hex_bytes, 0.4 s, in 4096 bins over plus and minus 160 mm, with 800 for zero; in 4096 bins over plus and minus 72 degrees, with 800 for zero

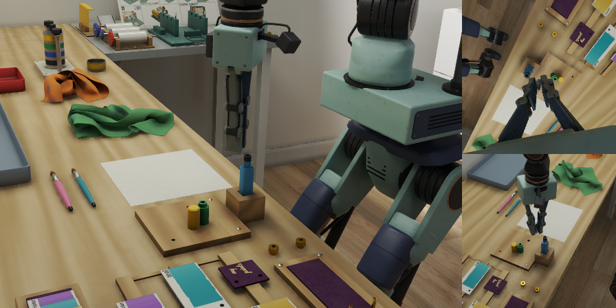R 22 366 922, 0 100 -1, -30 -1 -96, 12. Camera 520, 1 39 92, 100 -4 0

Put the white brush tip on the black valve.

8A46ED8557FC8047CDF0D
